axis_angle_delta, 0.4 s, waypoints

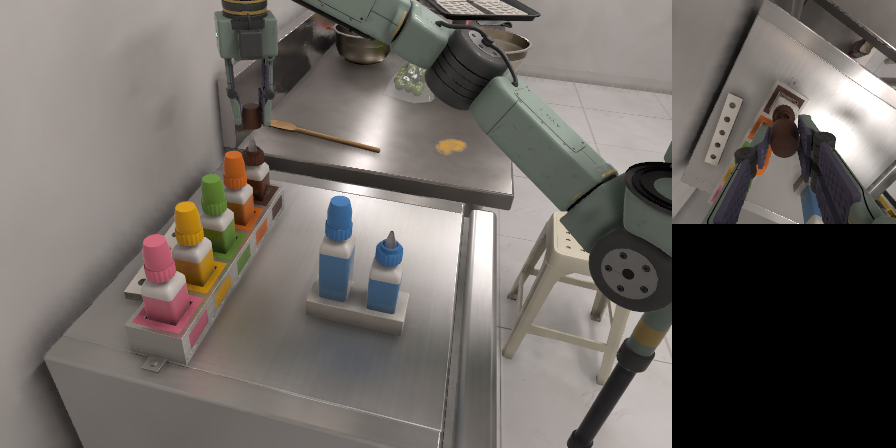R 821 -103 204, 0 0 -100, -85 -52 0, 30. Base. Camera 503 600 538, 19 -79 -58, -96 -26 5

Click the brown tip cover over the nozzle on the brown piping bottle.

position: 0.0 0.0 -2.5; rotation: 0.16 -0.07 -0.98 0.9; gripper: 0.0
base: -0.1 0.0 0.0
